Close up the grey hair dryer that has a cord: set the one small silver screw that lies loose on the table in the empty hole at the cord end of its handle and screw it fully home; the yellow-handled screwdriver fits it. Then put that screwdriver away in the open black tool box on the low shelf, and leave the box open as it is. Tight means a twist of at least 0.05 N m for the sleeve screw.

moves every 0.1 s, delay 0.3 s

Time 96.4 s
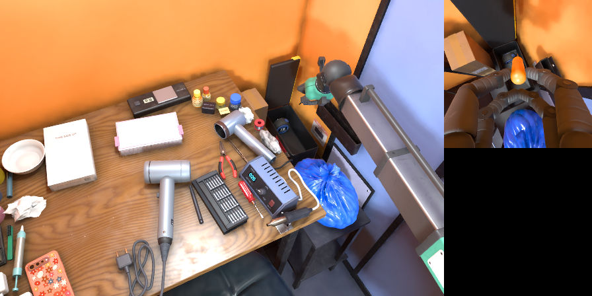C553 R575724475498586550600500503015t518485645i518517646m482505645r482495645e583671420

R500519500i506463479e500519500
R500523500i506463479e500521502
R500527500i506463479e499522504
R500528500i506463479e499521504
R500527500i506463479e500521503
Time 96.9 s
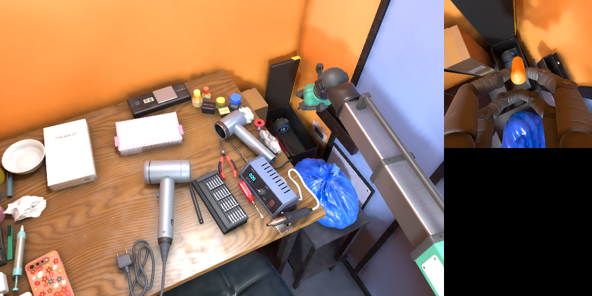C553 R575733475498587550600500503015t518485645i518517646m482505645r482495645e583680420

R500526500i507463479e500521501
R500525500i507463479e500521500
R500526500i507463479e500521501
R500526499i507463479e500521501
R500526500i507463479e500521501
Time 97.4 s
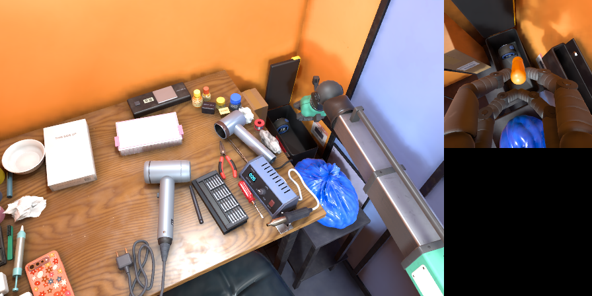C553 R575746475498587549600500503015t518485645i518517646m482505645r482495645e583692421

R500526500i507463479e499521501
R500525500i507463479e499521500
R500526500i507463479e500521501
R500527500i507463479e500521502
R500526500i507463479e500521501
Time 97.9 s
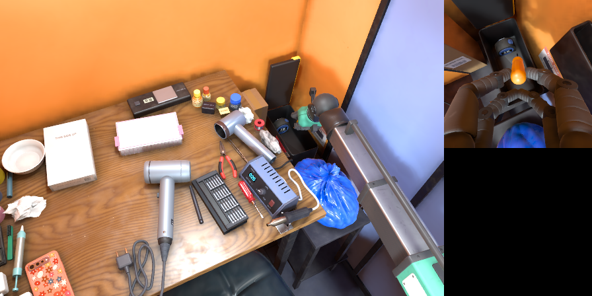C553 R575758474498587549600500503015t518485645i518517646m482505645r482495645e583705421

R500525500i507463479e500521500
R500526500i507463479e499521501
R500526500i507463479e499521501
R500524500i507463479e500521500
R500521500i507463479e500521497
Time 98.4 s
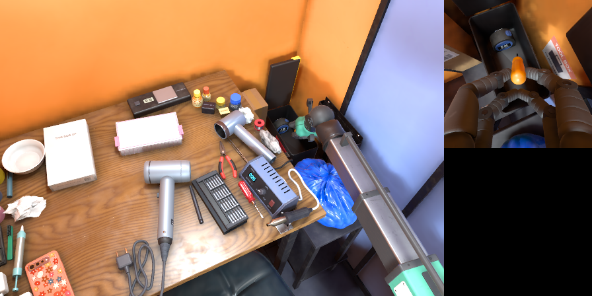C553 R575771475498587549600500503015t518485645i518517646m482505645r482495645e583717421

R500516500t499525488i507463479e500517497
R500509500i507463479e500509500
R500503500i508463479
Ri508463479
Ri508463479
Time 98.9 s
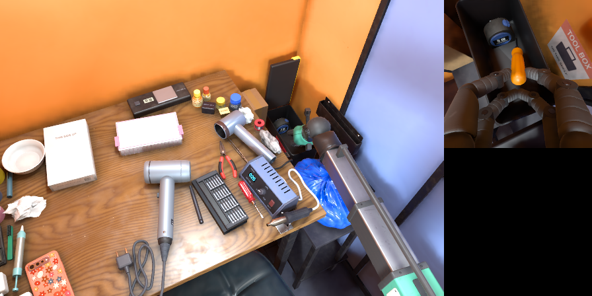C553 R575780475498586551600500503015t517485646i518517646m482505645r482495645e583727419

Ri507463479
Ri507463479
R500502500499500500500i507463479
R499504500496500500500t501525487i507463479
R499507500493500499500i507463479
R500509501490500499500i507463479
R500511501488500500500i507463479
R500511502486500500500i507463479
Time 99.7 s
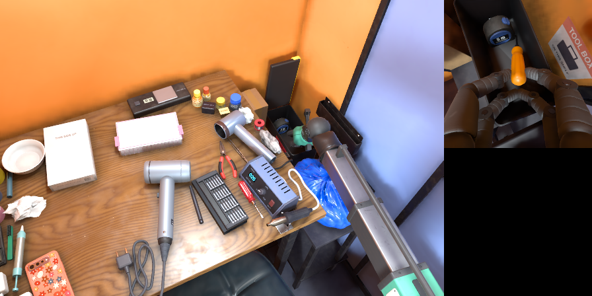C553 R575781474498588547600500503015t517485646i518517646m482505645r482495645e583727422

R500510502485500499500i507463479
R500508502485500499500i507463479
R500506502486500499500i508463479
R500504502487500499500i508463479
R500503501488500500500i508463479
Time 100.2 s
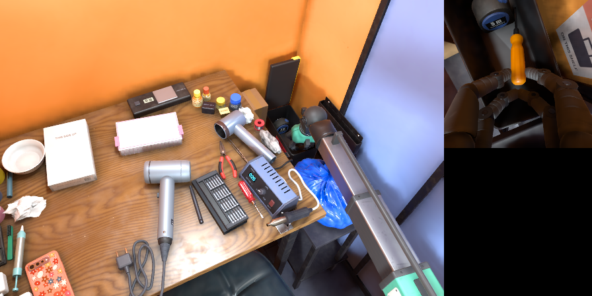C553 R575787474499597525600500503015t518485646i518517646m482505645r482495645e582727436

R500501501490500500500i508463479
R500500501492500500500i508463479
R500500501495500500500i508463479
R500501501497500500500i508463479
Ri508463479
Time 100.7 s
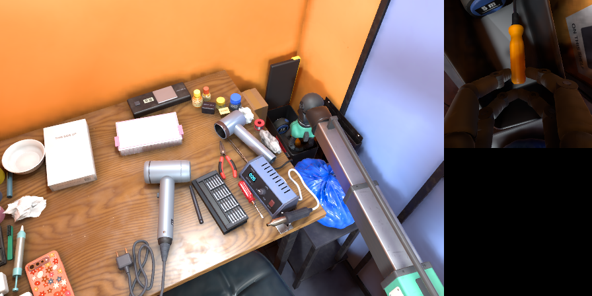C553 R575788475500600504600500503015t518485646i518517646m482505645r482495645e582727449

Ri508463479
Ri508463479
Ri508463479
Rt500518491i505472486m500475485r500525485
Rt500505498i502491497m500492496r500508496
Rt500499500i500501500m500501500r500499500
Rt500498500i500502500m500502500r500498500
Rt500497500i500503500m500503500r500497500
Rt500496500i500504500m500505500r500496500
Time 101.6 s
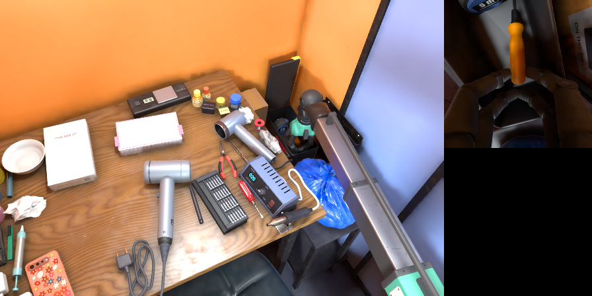C553 R575789475500600500600500503018t518484646i518517646m482506646r482494646e582727450

Rt500495500i500505500m500511500r500489500
Rt501498500i500502500m500511500
Rt501501501i500499501m500509501r500491501
R500500500
Rt500501500
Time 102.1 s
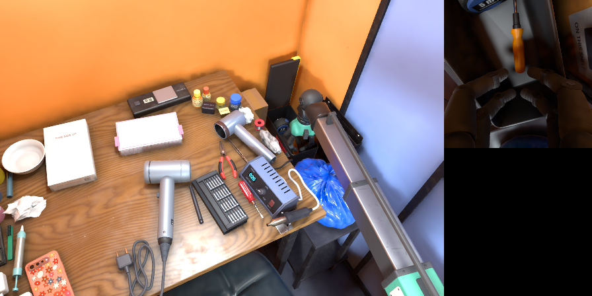C553 R575789475500600500600500503028t518478646i518522646m482515646r482485646e582727450

Ri500499500r500497501
Rr500497500
hold
Rr500497500
hold
R500496500e499496500
R500490500r500497501e499490500
R500483500e499483500
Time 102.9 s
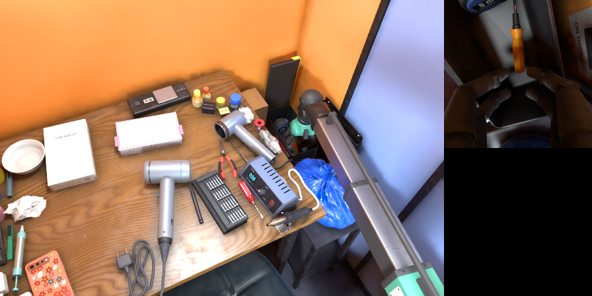C553 R575789475499600500600501503025t518480646i518521647m482520647r482480646e582727450

R500478500r500501500e499480500
R500473500e499478500
R500472500e499478500
R500472500e499479500
R500473500e499479500
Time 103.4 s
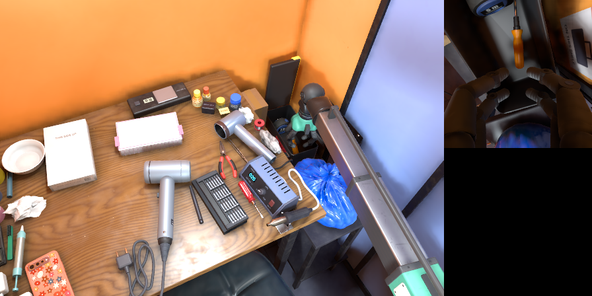C553 R575779475500600500600500503025t518480646i518521647m482520647r482479647e582718450

R500472500e499479500
R500472500e499479500
R500472500e499479500
R500472500e499479500
R500472500e499479500
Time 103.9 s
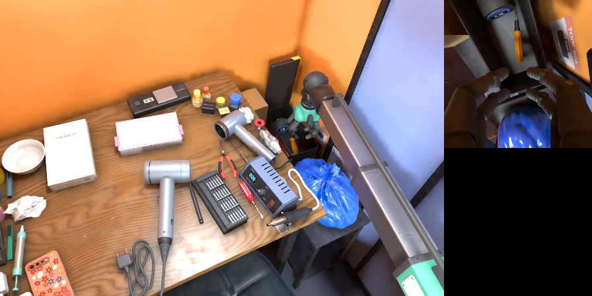C553 R575767475500600500600500503025t518480646i518521647m482520647r482479647e582705450

R500472500e499479500
R500474500e499479500
R500479500e499479500
R500487500e499487500
hold
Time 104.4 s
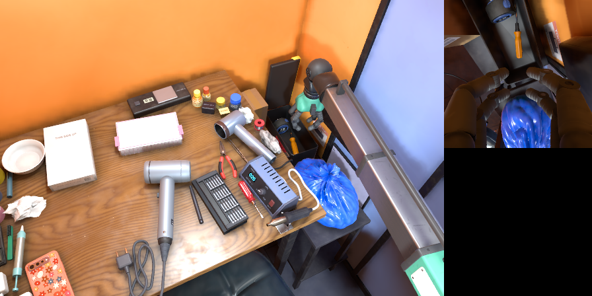C553 R575754475500600500600500503025t518480646i518521647m482520647r482479647e582693450

hold
hold
hold
hold
hold
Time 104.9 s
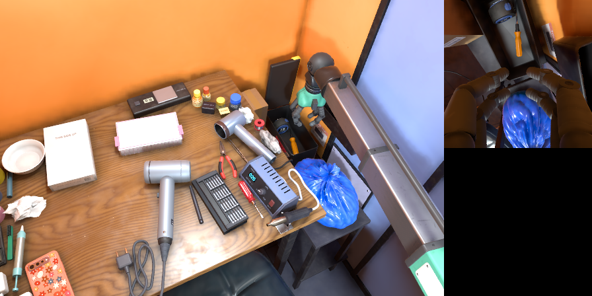C553 R575751475500600500600500503025t518480646i518521647m482520647r482479647e582690450

hold
hold
hold
hold
hold
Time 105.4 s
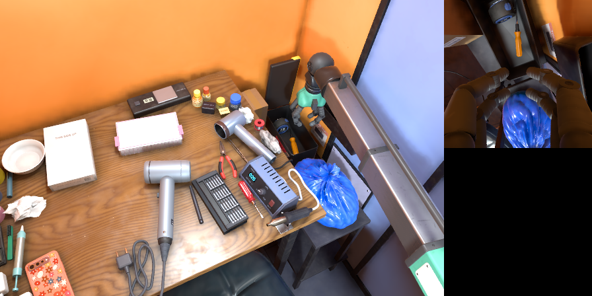C553 R575751475500600500600500503025t518480646i518521647m482520647r482479647e582690450

hold
hold
hold
hold
hold
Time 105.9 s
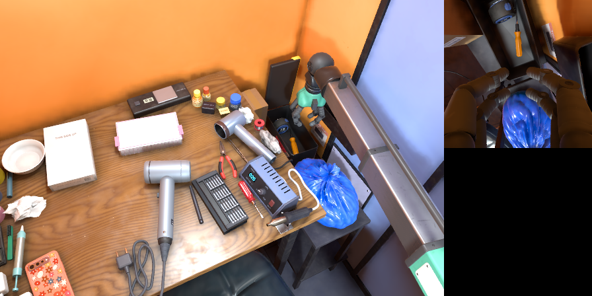C553 R575751475500600500600500503025t518480646i518521647m482520647r482479647e582690450

done
